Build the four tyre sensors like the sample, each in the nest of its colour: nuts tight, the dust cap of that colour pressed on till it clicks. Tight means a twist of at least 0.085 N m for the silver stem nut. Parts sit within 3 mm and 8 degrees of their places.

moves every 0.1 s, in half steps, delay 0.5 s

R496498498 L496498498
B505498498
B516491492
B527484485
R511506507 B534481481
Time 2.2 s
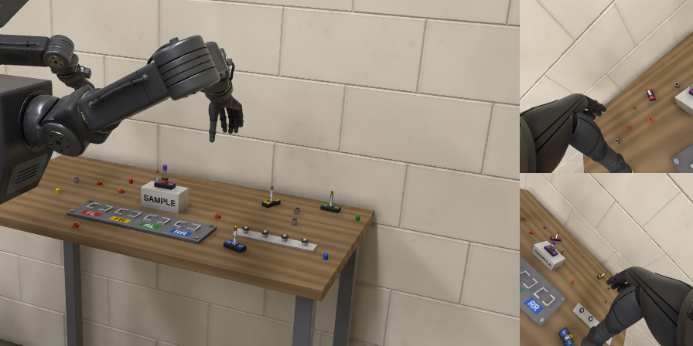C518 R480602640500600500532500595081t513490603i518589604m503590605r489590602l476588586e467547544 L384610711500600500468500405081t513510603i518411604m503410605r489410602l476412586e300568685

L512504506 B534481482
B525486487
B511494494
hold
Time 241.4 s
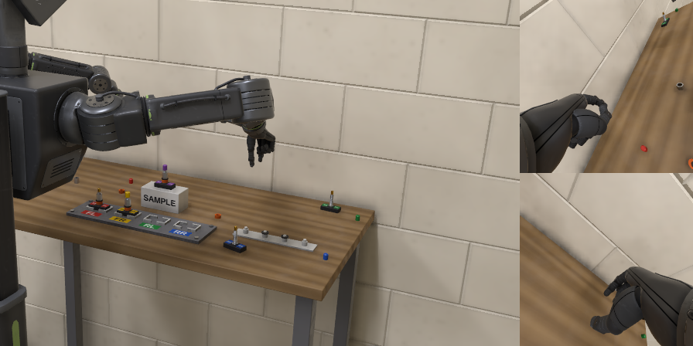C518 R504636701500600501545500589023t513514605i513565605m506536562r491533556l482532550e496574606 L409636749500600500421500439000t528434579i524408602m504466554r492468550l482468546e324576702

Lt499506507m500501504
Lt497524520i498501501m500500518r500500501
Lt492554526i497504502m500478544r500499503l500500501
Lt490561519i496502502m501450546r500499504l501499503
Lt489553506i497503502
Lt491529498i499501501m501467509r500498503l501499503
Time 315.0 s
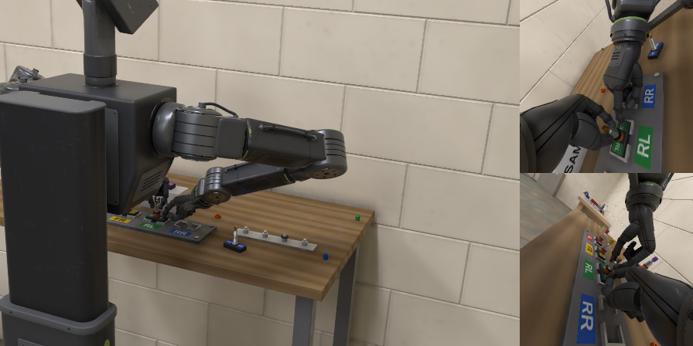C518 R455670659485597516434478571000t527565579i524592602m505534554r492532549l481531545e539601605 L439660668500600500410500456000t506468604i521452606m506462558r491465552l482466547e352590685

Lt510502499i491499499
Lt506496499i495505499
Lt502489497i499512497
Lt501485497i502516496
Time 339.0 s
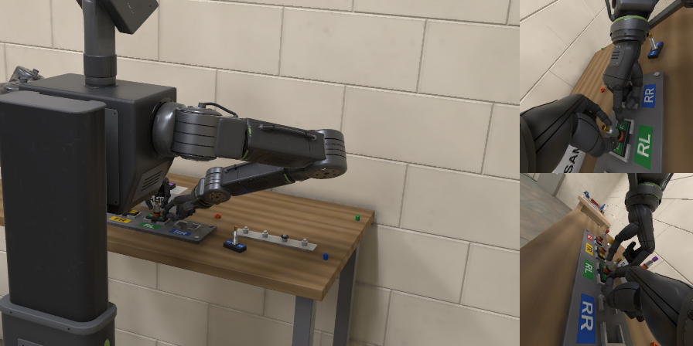C518 R455670659485598516434478572000t527565579i524592602m505534554r492532549l481531545e539601605 L439660668500600500410500456009t514475604i514446605m506462558r491465552l482466547e352590685

hold
Lt500486495i503515494
Ri499489504 Lt500485496
Li502515495
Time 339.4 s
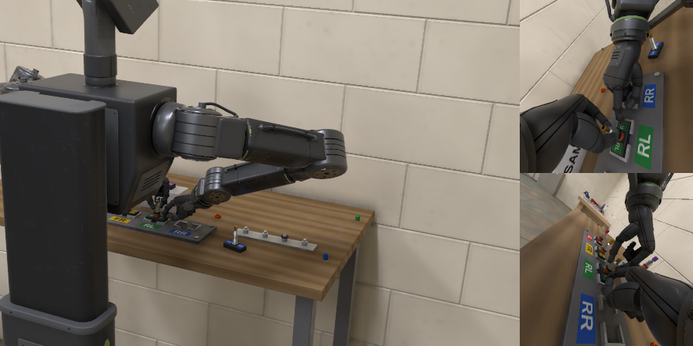C518 R455670659485598516434478572000t527565579i524592602m505534554r492532549l481531545e539601606 L439660668500600500410500456002t514471604i513449605m506462558r491465552l482466547e352590685

Ri499490504 Lt502485496i499515495
Ri499490503 Li498515495
Ri499491503 Lt497500500i502501500
Lt496503500i504499499
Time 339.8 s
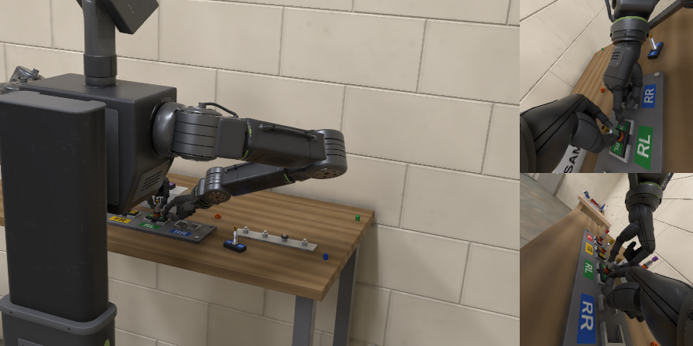C518 R455670659485598516434478572000t527565579i524592602m505534554r492532549l481531545e539601606 L439660668500600500410500456001t510470604i517450605m506462558r491465552l482466547e352590685

Li504497499
Ri499491502 Lt501505500i500496500
Lt506506500i494494500
Lt511505500i490495500
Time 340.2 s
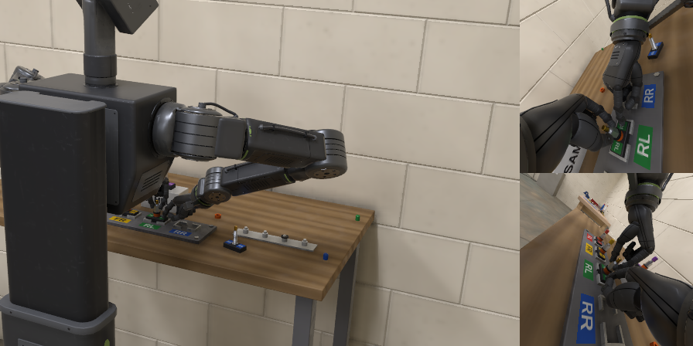C518 R455670659485597516434478572000t527565579i524592603m505534554r492532549l481531545e539601605 L439660668500600500410500456000t506468604i521452605m506462558r491465552l482466547e352590685

Lt510504500i490497500
Lt507497499i495503499
Lt503490498i499511498
Lt501484496i502516496
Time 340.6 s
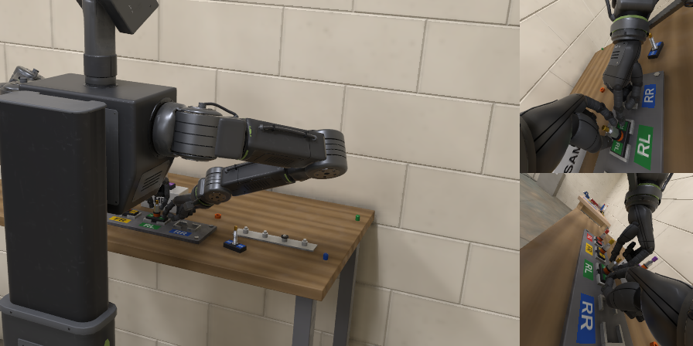C518 R455670659484597516434478572000t527565579i524592602m505534554r492532549l481531545e539601605 L439660668500600500410500456003t504472604i524449605m506462558r491465552l482466547e352590685

Lt497487497i502515496
Lt497488497
Lt497487496i502515495
L499502498i503515495
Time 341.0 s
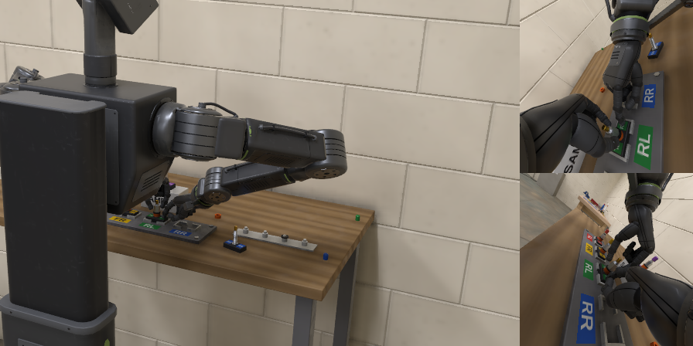C518 R455670659485597516434478572000t527565579i524592602m505534554r492532549l481531545e539601605 L439660668500600500410500456009t514475604i514446605m506462558r491465552l482466547e352590685

Lt499486496
Ri499491503 Lt500485496
Li501515494
Lt502485496
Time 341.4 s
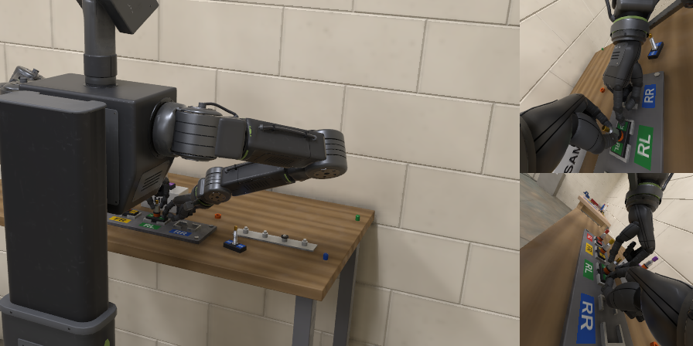C518 R455670659485597516434478572000t527565579i524592602m505534554r492532549l481531545e539601605 L439660668500600500410500456002t513471604i514449605m506462558r491465552l482466547e352590685

Lt503485496i500515495
Lt497499500i503503500
Lt496501500i505500500
Lt495502500i505499500
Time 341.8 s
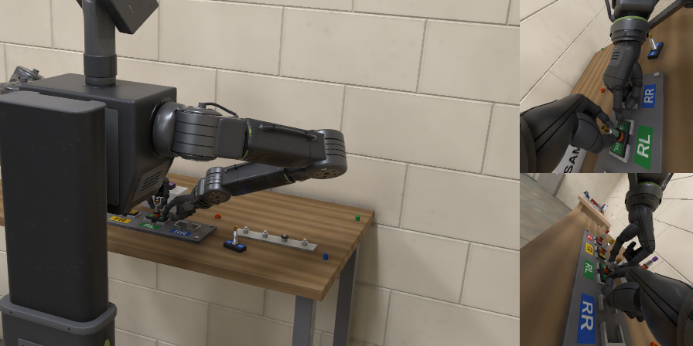C518 R455670659485598516434478572000t527565579i524592602m505534554r492532549l481531545e539601606 L439660668500600500410500456001t510470604i517450605m506462558r491465552l482466547e352590685

Lt498503500i501497499
Lt503505500i496495500
Lt509506500i491494500
Lt512505500i490496500
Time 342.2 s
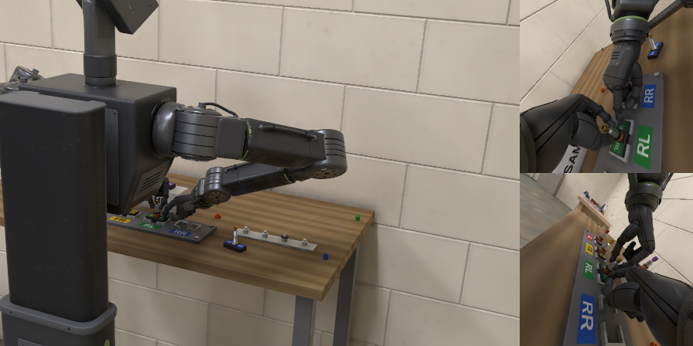C518 R455670659485598516434478572000t527565579i524592602m505534554r492532549l481531545e539601605 L439660668500600500410500456000t506469604i521451606m506462558r491465552l482466547e352590685

Lt509500499i493501499
Lt504493498i497508498
Lt501486497i501514497
Lt500485496i502516496
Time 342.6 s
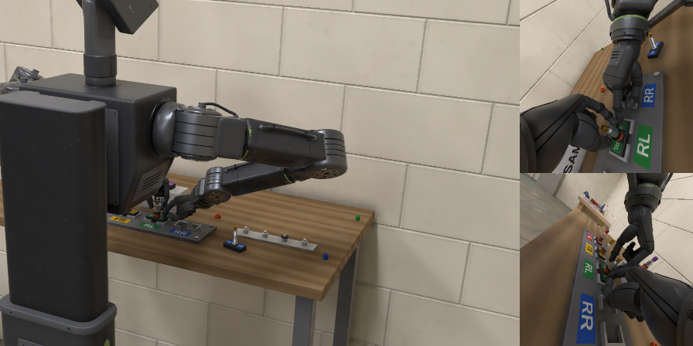C518 R455670659485597516434478572000t527565579i524592602m505534554r492532549l481531545e539601605 L439661668500600500410500456003t504472604i523449605m506462558r491465552l482466547e352590685

Lt497487497
Li503515495
hold
Lt499486495
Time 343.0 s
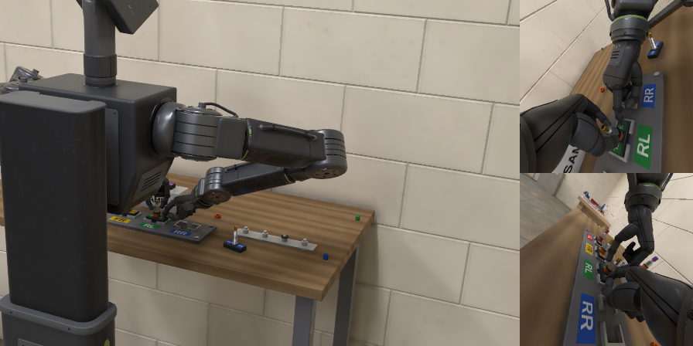C518 R455670659485597516434478572000t527565579i524592602m505534554r492532549l481531545e539601605 L439661668500600500410500456004t515472603i513447605m506462558r491465552l482466547e352590685

Li502515494
Lt501485495i502516494
Lt501485496
hold
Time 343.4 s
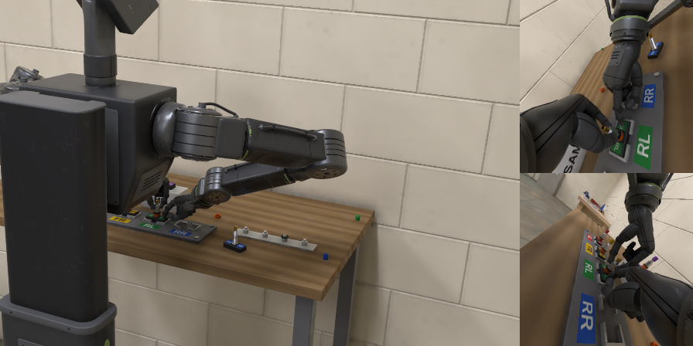C518 R455670659485597516434478572000t527565579i524592602m505534554r492532549l481531545e539601605 L439660668500600500410500456002t512471604i514449606m506462558r491465552l482466547e352590685

hold
Lt498500500i503500500
Lt496503500i505498500
Li504498500
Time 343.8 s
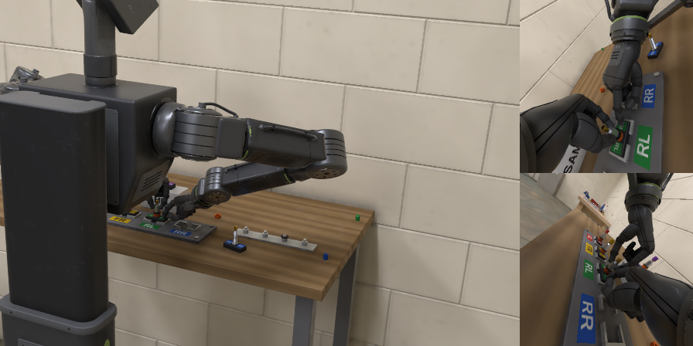C518 R455670659485598516434478572000t527565579i524592602m505534554r492532549l481531545e539601605 L439661668500600500410500456000t509469604i519451605m506462558r491465552l482466547e352590685

Lt501505500i499496500
Lt507506500i493495500
Lt511505500i489495500
Lt510502500i491498500
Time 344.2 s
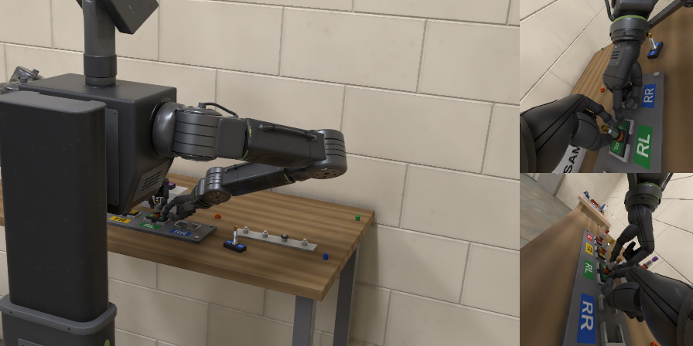C518 R455670659485598516434478572000t527565579i524592602m505534554r492532549l481531545e539601605 L439661668500600500410500456000t506468604i521452605m506462558r491465552l482466547e352590685

Lt506496499i495504499
Lt502489497i499512497
Lt501484496i502516495
Lt497487497i503516496
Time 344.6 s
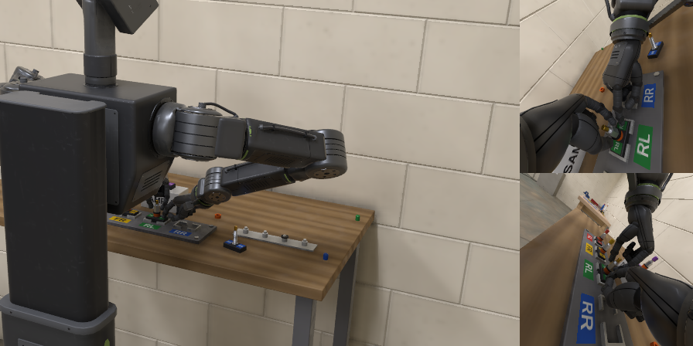C518 R455670659485597516434478572000t527565579i524592602m505534554r492532549l481531545e539601605 L439661668500600500410500456007t508474604i520447605m506462558r491465552l482466547e352590685

hold
Lt497487496i503515495
hold
Lt499486496i502516494
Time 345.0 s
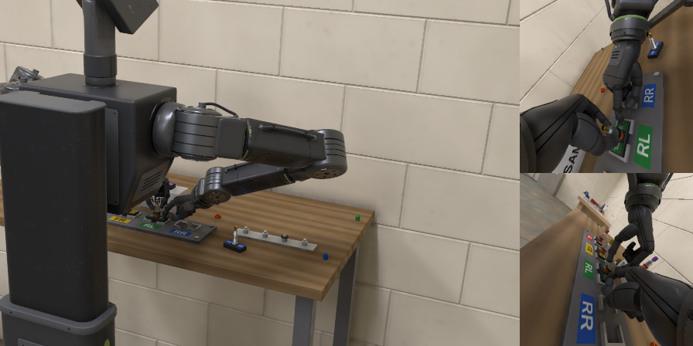C518 R455670659485597516434478572000t527565579i524592602m505534554r492532549l481531545e539601605 L439661668500600500410500456003t515471603i513448605m506462558r491465552l482466547e352590685

Lt500485496
hold
Lt502485496
Li499516494
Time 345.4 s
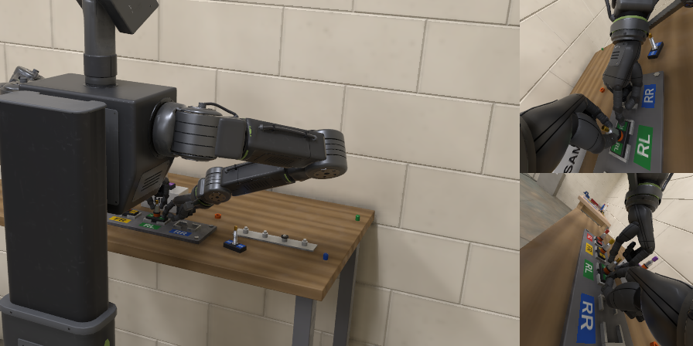C518 R455670659485597516434478572000t527565579i524592602m505534554r492532549l481531545e539601605 L439660668500600500410500456002t512471604i515449606m506462558r491465552l482466547e352590685

Lt503489497i500512496
Lt499495499i502507498
Lt494500499i504501499
Lt493502499i504499499
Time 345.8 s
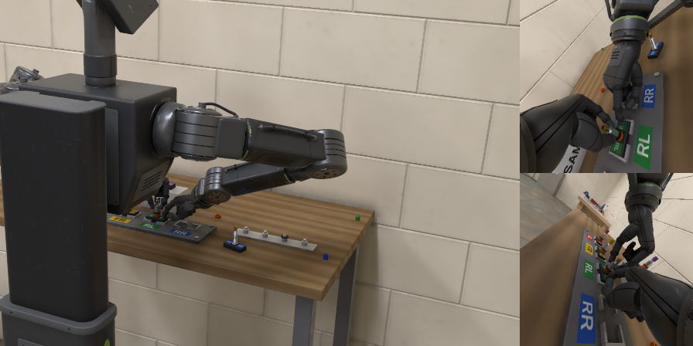C518 R455670659485598516434478572000t527565579i524592602m505534554r492532549l481531545e539601605 L439660668500600500410500456001t509469604i518450606m506462558r491465552l482466547e352590685

Lt497504499i500496499
Lt504506500i495495500
Lt509505500i491495500
Lt510504500i491497500
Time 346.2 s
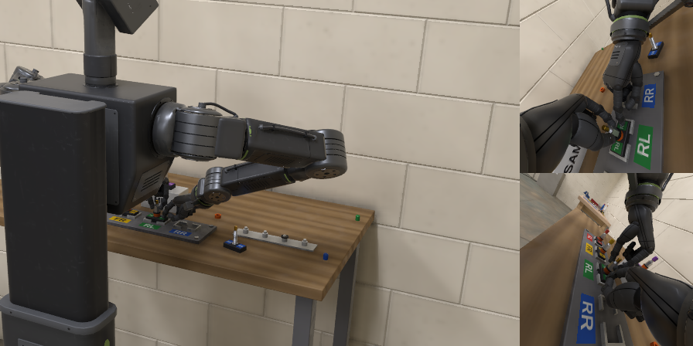C518 R455670659485597516434478572000t527565579i524592602m505534554r492532549l481531545e539601605 L439661668500600500410500456000t508470605i522451606m506462558r491465552l482466547e352590685

Lt499499500i499500500m500500501
Lt501501500i497500500m500501504r500500502l500500501
hold
L500500500500498500500t502502500i496498500l500500501
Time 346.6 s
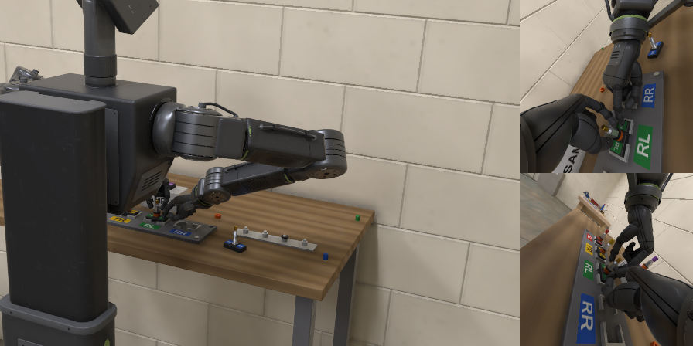C518 R455670659485597516434478572000t527565579i524592602m505534554r492532549l481531545e539601605 L439661668500600500410500456006t506474604i521447605m506462558r491465552l482466547e352590685

L502500499500488500500t501502500r500500501l500500501
L503502500503474500500
L502502499503464500500r500501501
L502500499502460499500l501500501
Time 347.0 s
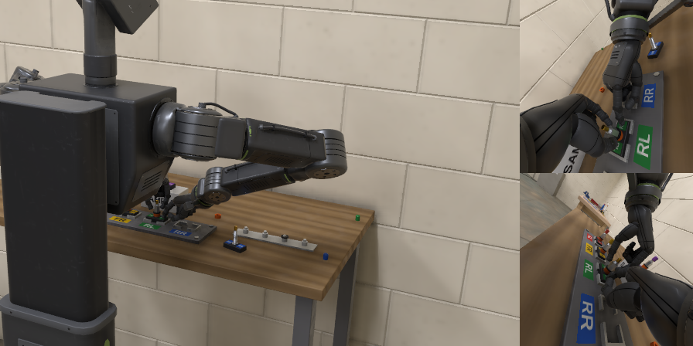C518 R455670659485597516434478572000t527565579i524592602m505534554r492532549l481531545e539601605 L439661668500600500410500456008t510475604i516446605m506463559r491465552l482466547e352590685

Ri499492503 L499500498500458500500e527522503
L500498497500458500500
L499500498500458500500l500501501e541504507
L499500498500458500500e543494510
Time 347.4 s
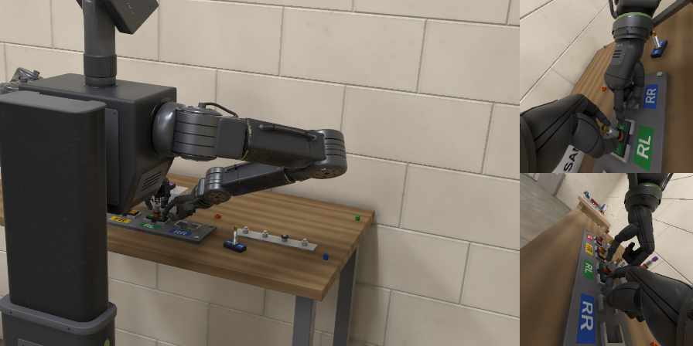C518 R455670659485598516434478572000t527565579i524592602m505534554r492532549l481531545e539601605 L439661669500600500414500449011t512478604i513444605m506463562r491465554l481466549e354593686

L500500500500458500500e557478511
Ri499492502 L500500497500460500500e571448515
L500498497501472502500e563448512
L500498500
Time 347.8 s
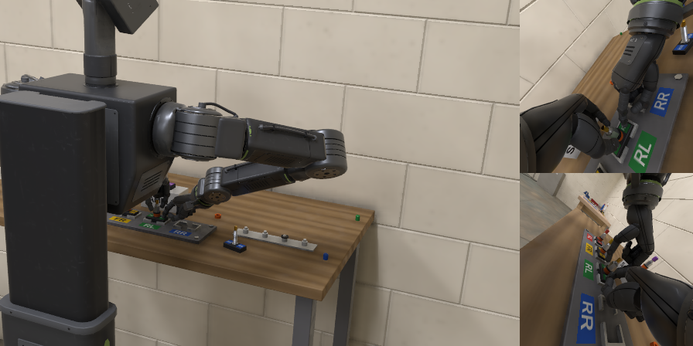C518 R455670659485598516434478572000t527565579i524592602m505534554r492532549l481531545e539601605 L439661669500600500427500432011t512478604i513444605m506463562r492466555l482466550e357596686

L498498501501494502500
Lt500498500i500501500
Lt500496500i500504500
L499500498
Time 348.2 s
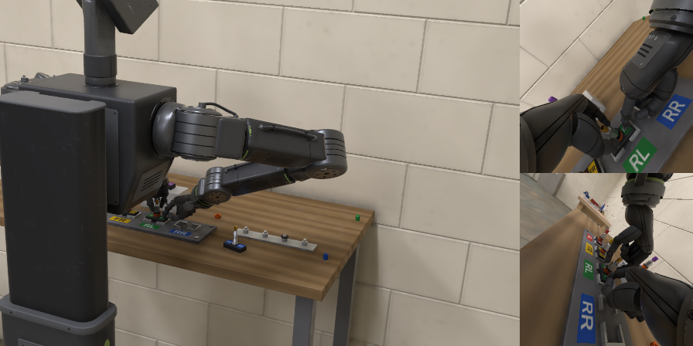C518 R455670659485597516434478572000t527565579i524592602m505534554r492532549l481531545e539601605 L439661668500600500445500416011t512478604i513444605m506463562r492466555l482467550e366593688

Lt500496500i500504500
Lt500497500i500504500
Lt500499500i500504500
Ri499491503 Lt500502500i500504500
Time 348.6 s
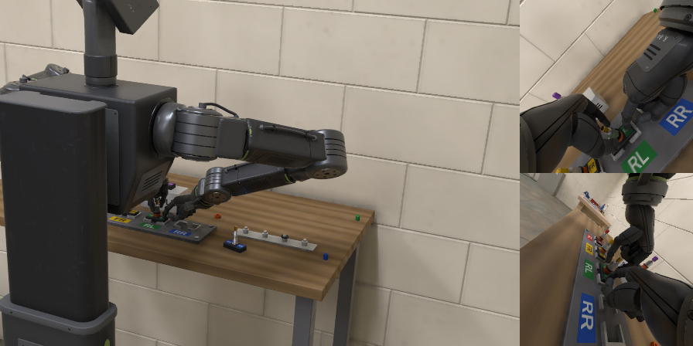C518 R455670659485598516434478572000t527565579i524592602m505534554r492532549l481531545e539601605 L440661669500600500451500413010t512477604i513444605m506463562r492466555l482467550e371588689

Lt501495499i501505499
Lt502485495i502513495m500500498r500500498l501500498
Lt503476491i504521490m500500497
L499500498500502500500t503476490i505522489r500500497
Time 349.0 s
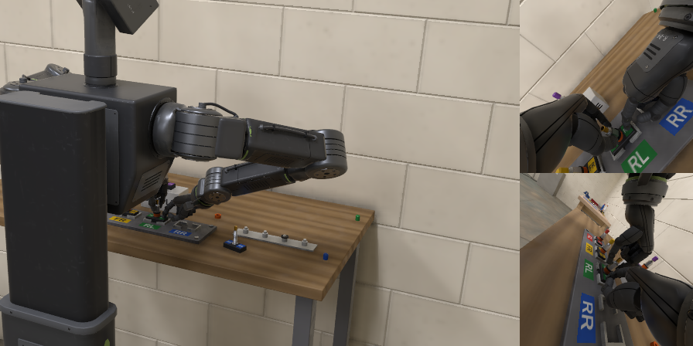C518 R455670659485598516434478572000t527565579i524592602m505534554r492532549l481531545e539601605 L440661669500600500451500413005t512474604i513449605m506463562r492466555l482467550e371588689

L499498498500516500500i505523489m500500497l501500498
L499498498500532500500r500500498e476478500
L499498498500544500500m500500497r500500498l500500498
L499498498500550500500r500500498l500500498
L499498498500552500500
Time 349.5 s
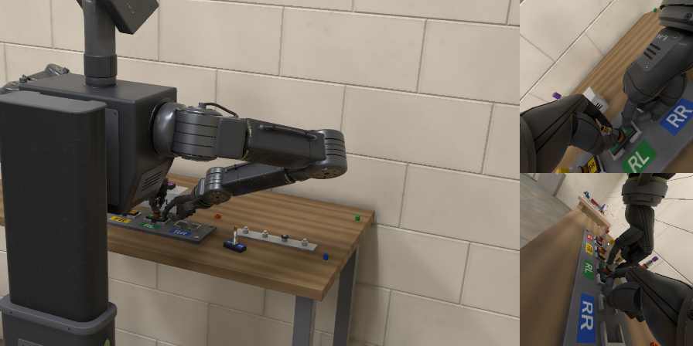C518 R455670659485597516434478571000t527565579i524592602m505534554r492532549l481531545e539601605 L440661669500600500451500413002t513472604i513451605m506463560r492466554l482467549e371588689

L500498497500552500500t500477490m500500498r500500498l500500498
L500498497500552500500e462488493
L500498497499550498500
L500500497499550498500t499477490i505523488m500500498r500499498l500499499e468488493
